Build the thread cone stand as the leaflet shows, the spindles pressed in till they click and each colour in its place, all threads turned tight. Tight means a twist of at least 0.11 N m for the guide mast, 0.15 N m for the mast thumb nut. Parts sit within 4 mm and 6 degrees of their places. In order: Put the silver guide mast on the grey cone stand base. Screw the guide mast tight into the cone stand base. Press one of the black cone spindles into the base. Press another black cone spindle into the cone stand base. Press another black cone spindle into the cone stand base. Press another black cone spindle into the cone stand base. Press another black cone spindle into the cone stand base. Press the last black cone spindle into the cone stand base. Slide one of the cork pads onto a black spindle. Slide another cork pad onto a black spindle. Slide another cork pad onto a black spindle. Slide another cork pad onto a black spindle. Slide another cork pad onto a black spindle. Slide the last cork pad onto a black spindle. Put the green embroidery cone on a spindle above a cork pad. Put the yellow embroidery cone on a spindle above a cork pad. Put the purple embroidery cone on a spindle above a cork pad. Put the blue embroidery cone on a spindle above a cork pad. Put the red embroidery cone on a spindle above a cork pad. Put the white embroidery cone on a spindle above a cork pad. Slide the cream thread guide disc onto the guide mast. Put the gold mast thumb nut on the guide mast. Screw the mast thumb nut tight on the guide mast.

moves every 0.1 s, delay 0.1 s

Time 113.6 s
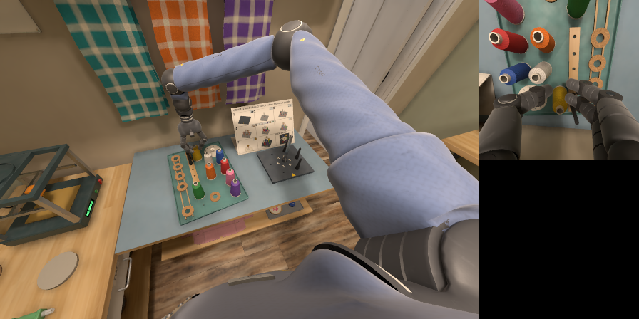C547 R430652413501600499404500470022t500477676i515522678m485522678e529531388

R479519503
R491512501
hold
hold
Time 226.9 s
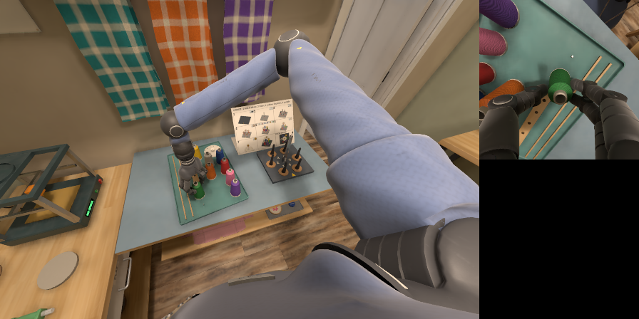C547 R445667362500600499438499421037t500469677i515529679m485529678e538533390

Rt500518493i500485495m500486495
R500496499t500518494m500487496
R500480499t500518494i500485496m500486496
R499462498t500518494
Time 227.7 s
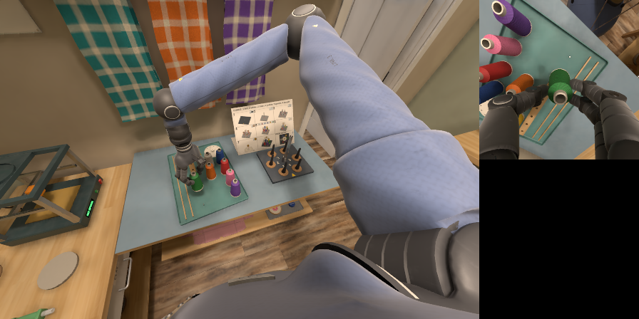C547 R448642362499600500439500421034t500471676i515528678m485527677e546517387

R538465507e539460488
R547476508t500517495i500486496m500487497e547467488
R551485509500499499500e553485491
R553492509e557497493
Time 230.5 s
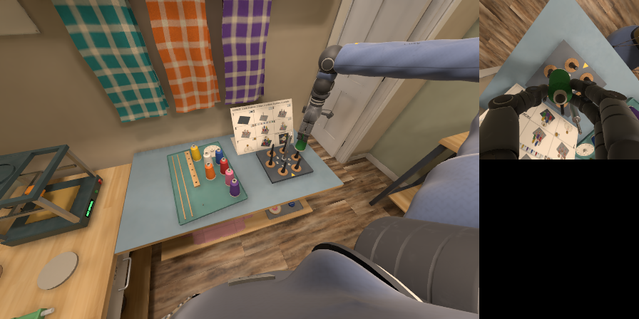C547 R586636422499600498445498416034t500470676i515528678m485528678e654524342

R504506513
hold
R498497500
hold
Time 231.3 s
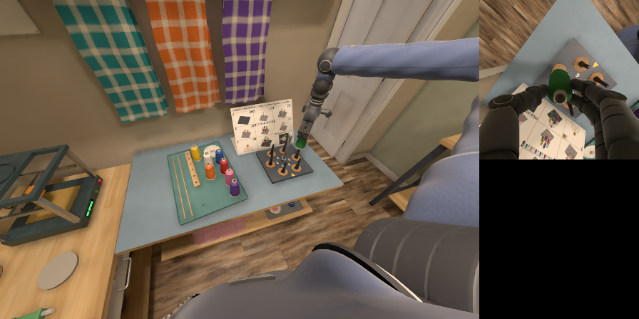C547 R588639426500600500445500416034t500470676i515528678m485528678e653525344

R500538499
R499544499e495515509
R499539498501499500500e495514508
R499527498e499520505
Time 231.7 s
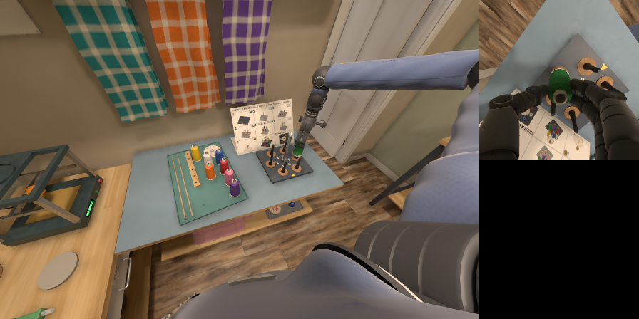C547 R588657426500600499445500416034t500470676i515528678m485528678e650530347

R500515497t500507498i500494498m500495499e501517502
R500505498t500499500i500499500m500499500e500508501
Rt500498500i500501500m500501500e500506501
Rt500498500i500503500m500503500
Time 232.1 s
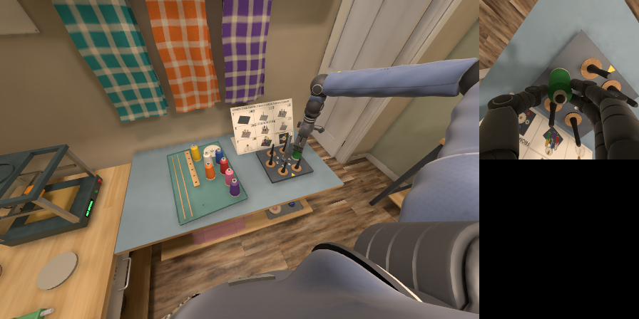C547 R588662426500600500446500416038t500468676i515529678m485529678e651535347

Rt500498500i500503500m500503500
hold
Ri500502500m500502500
Ri500502500
hold
Rt500499500m500501500
hold
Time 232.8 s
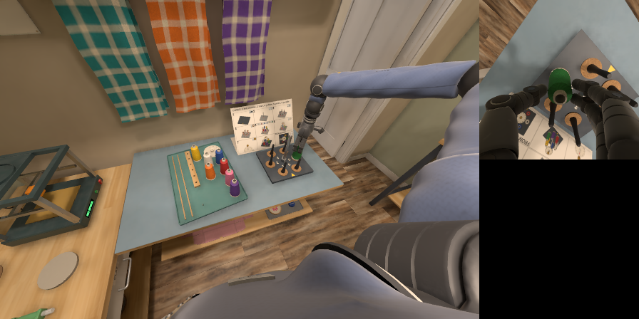C547 R588662426500600500446500416044t500466676i515533678m485532678e651535347

hold
R499480499
R499462499
R499450498e503486494
R499446497e501483495
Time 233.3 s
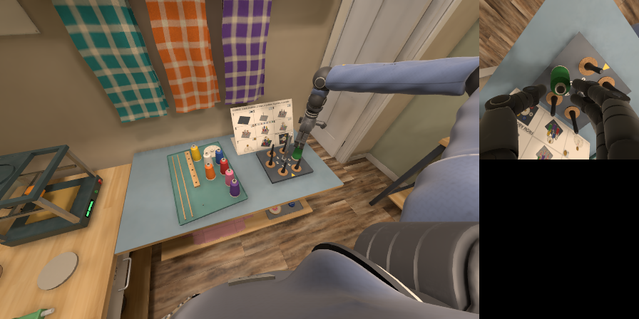C547 R588649426499600501446500416044t500466676i515533678m485533678e653531344

R499444498e500484496
R497445498e497482498
R489448499
R478452499t500496500i500504500m500504500e486476508
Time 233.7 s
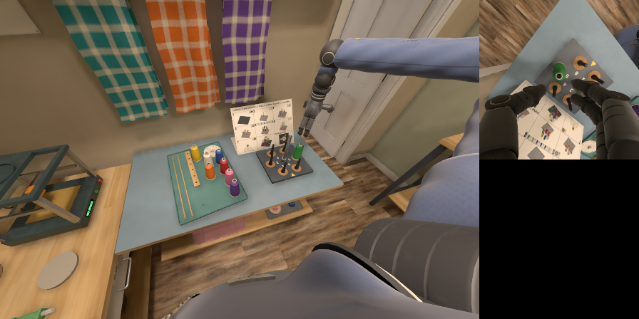C547 R586625426499600501446500416044t500466676i515533678m485533678e653523342

R464465499499502499500e475467515
R453479500499503499500i500503500e469468520
R448493500499503500500e468482524
R448503500499503500500e469492525
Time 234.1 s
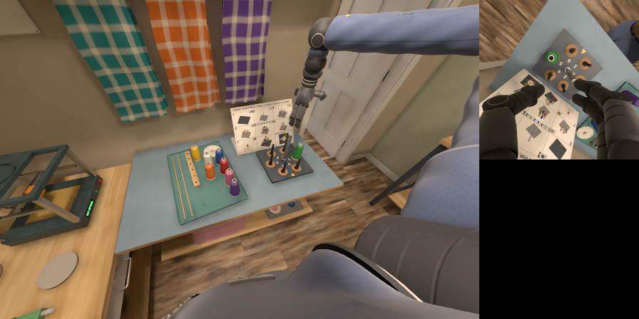C547 R565617427500600500442500418052t500462676i515536678m485536678e642511350

R448510500500503500500e468498526
R448512500500503501500e468500525
R448513499500503501500
R448513499501504501500
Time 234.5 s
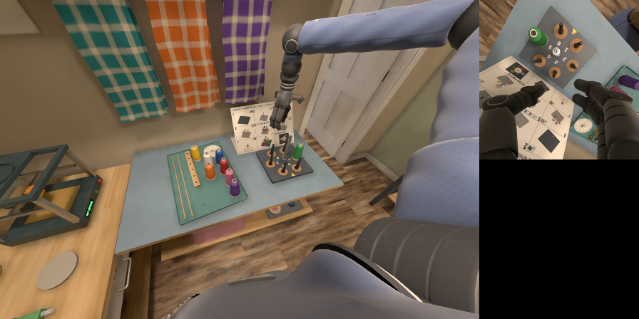C547 R545622427501600499439500421052t500462676i515536678m485537678e626509361

R447512499501504501500
R449512499500503500500e463504523
R448513500500503501500e460503522
R448513500501504501500
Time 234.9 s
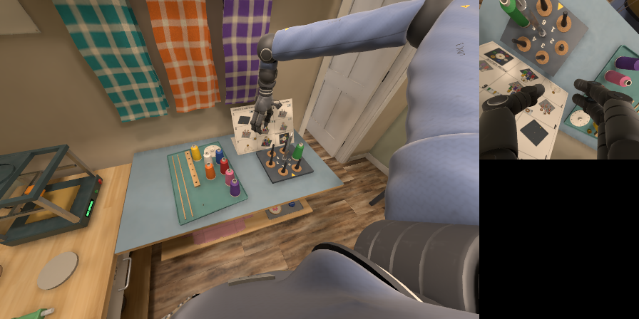C547 R523628427501600499435500424052t500462676i515536678m485537678e610510372

R448512499501503501500
R448512499501503500500
R448513500501503500500e456509518
R448513500500503501500e456509516
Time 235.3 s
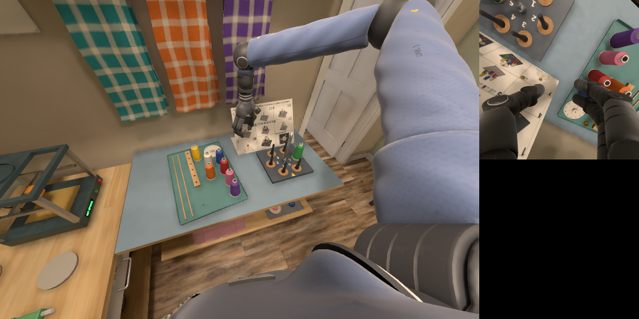C547 R498635428501600500431500428052t500462676i515536678m485537678e591513380

R447512499500504501500e456512515
R448512499501504501500e456512513
R449513499501503501500
R448513500501503500500
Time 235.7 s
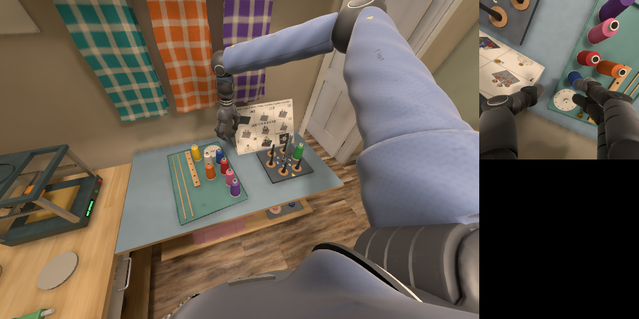C547 R478641428500600499427500432052t500462676i515536678m485537678e571517386

R448513500501503500500
R448513500501503501500e452515506
R449513499501504501500e451515504
R448512499501504501500e450516502
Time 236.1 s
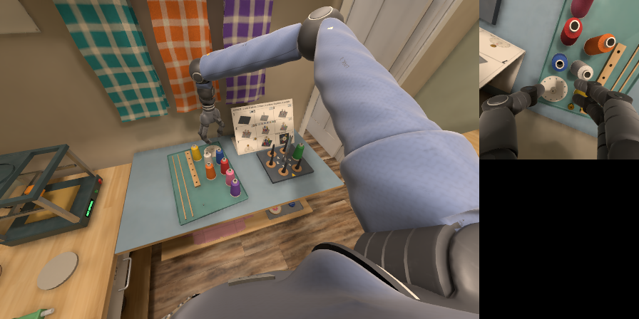C547 R456647429500600499424500436052t500462676i515536678m485537678e549523388

R449513499501503500500e449518500
R450512499501503500500e449518498
R457510499501503501500e458516497
R468507499501502501500
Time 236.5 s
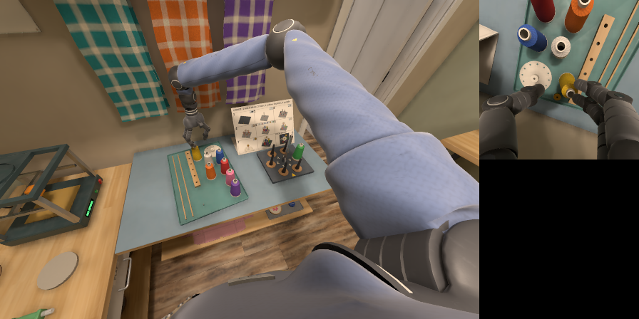C547 R435653429500600499420500439052t500462676i515537678m485537678e529529388

R484503499
hold
R500498499
hold
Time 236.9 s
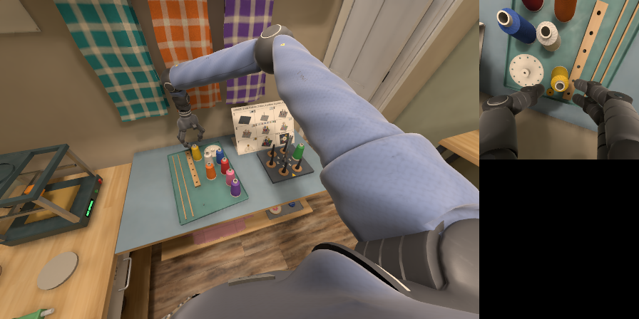C547 R431654429500600500420500440052t500462676i515537678m485537678e525530387

R499501499
R499515499
R499529500
R500530500
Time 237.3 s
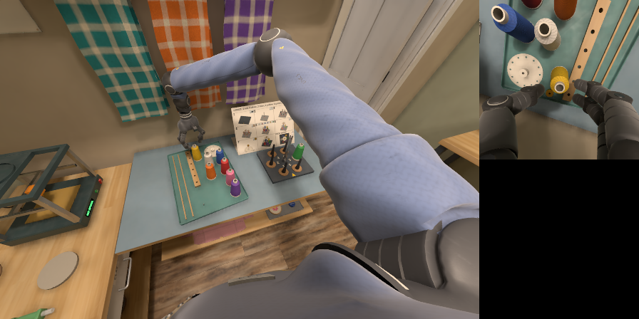C547 R431661430500600500420500440052t500462676i515537678m485537678e524535388

R500523499
R500511498
hold
hold
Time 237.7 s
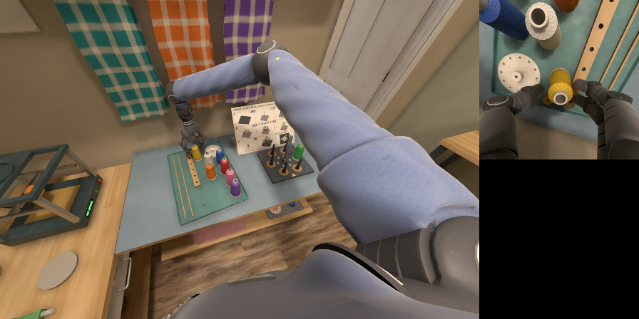C547 R431667429500600500420500440052t500462676i515537678m485537678e523539388

Rt500504500i500495500m500496500
Rt500510500m500495500
Rt500504500i500495500m500495500
Rt500504500i500495500m500495500
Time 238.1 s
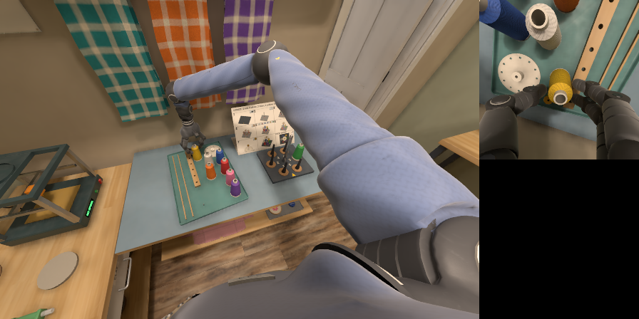C547 R431667430500600500420500440041t500468676i515532678m485532678e523539388

Rt500503500i500495500m500495500
Rt500502500i500498500m500499500
Rt500512497i500491498m500492498
Rt500521493i500484495m500485495
R500496499t500521492i500484494m500484495
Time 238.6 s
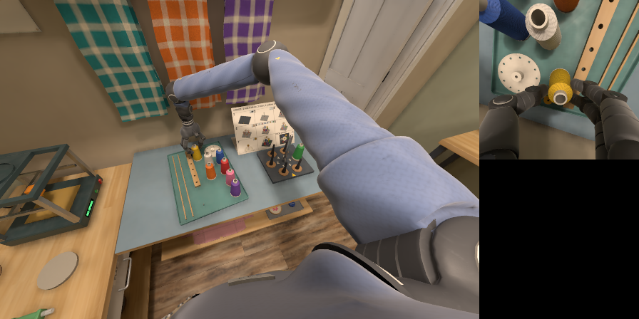C547 R431667430500600500420500440035t500471676i515528678m485529678e524539388

R500481499t500519494i500484495
R500463499t500516495i500486496m500486496e500480498
R503451498t500514496i500487497m500487497e504470497
R508448498t500513496i500488497m500488497
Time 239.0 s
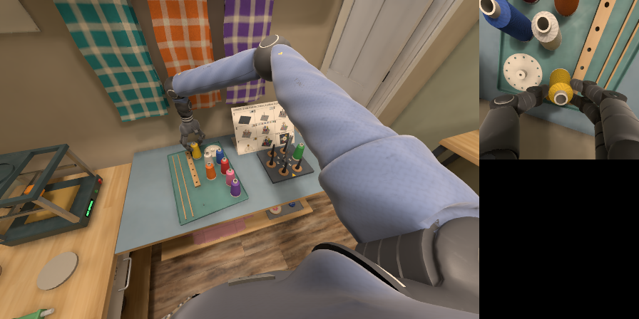C547 R431657429500600500420500440034t500472676i515528678m485528678e526530387

R519452500t500513496i500489497m500489497
R531459502t500512496i500490497m500491497
R542470503t500511497i500491498m500491498
R548479503t500510497m500492498e541488501
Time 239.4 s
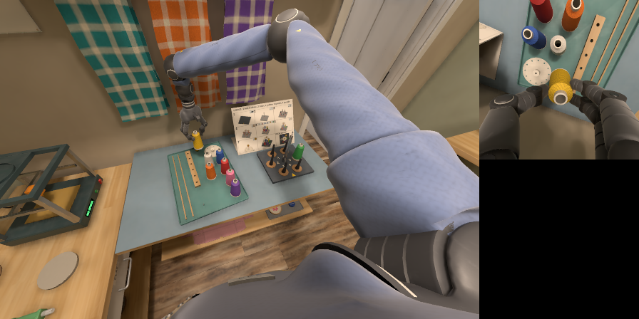C547 R442638431500600501420500440034t500472676i515528678m485528678e541519387

R551488503e542491500
R551493503t500509497i500492497e543495499
R552497502m500492498e544498498
R552498503i500492498e543500497
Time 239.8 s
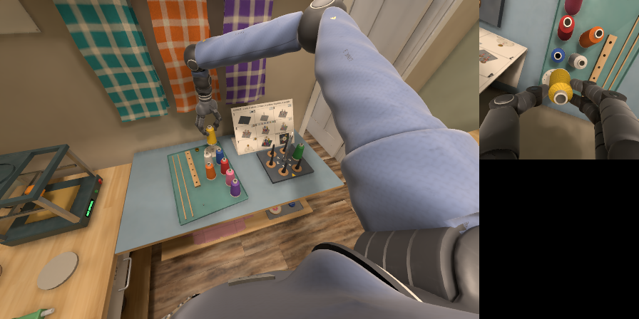C547 R464634432499600501420500440034t500471676i515528678m485529678e561515386

R552498503t500510497e542501496
R553498503t500511497i500491498m500491498e542500494
R552497503
R552497503
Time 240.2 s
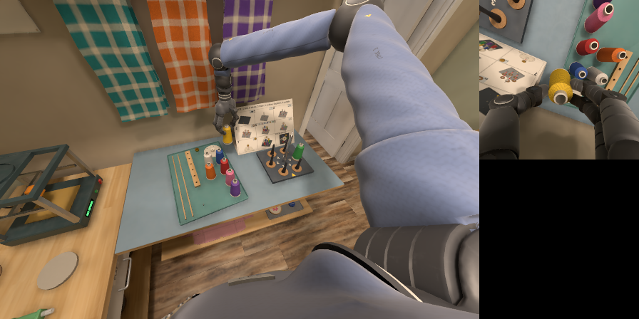C547 R487634434500600500420500440034t500471676i515528678m485529678e581514383

R552498503t500510497m500492498
R552498503e538502489
R552498503i500492498e537501488
R552497503e536502487
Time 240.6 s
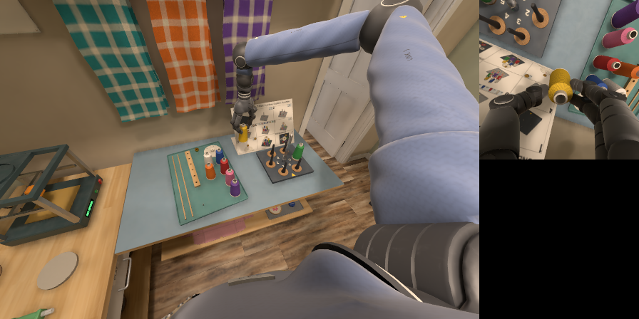C547 R510634436500600500420500440034t500471676i515528678m485528678e600515377

R552498503t500509497e536504486
R552498502e535504485
R552497503e533504485
R552498503e531505485
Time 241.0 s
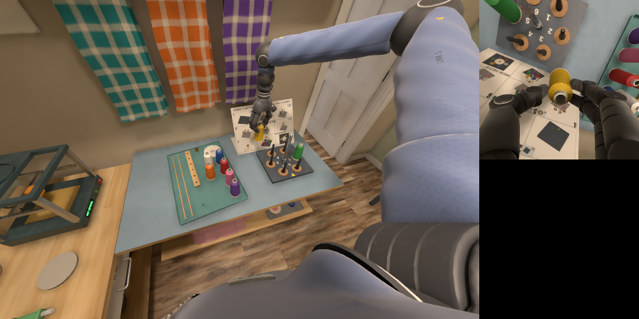C547 R533634438499600500420500440034t500471676i515528678m485528678e616516370

R552498503e530506484
R552497503e530506483
R551498503t500510497e527507484
R549500503e524509486
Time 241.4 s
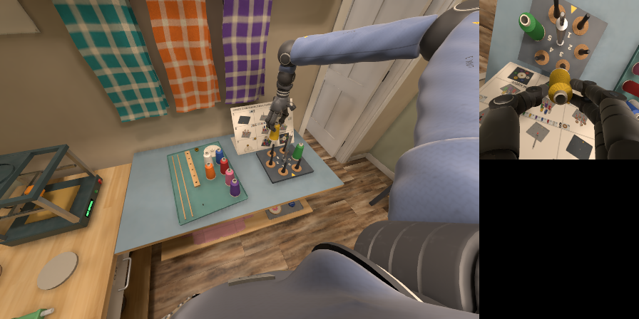C547 R556634440500600500420500440034t500471676i515528678m485528678e630518362

R539505502e517508490
R527510500
R512507500
R503501499
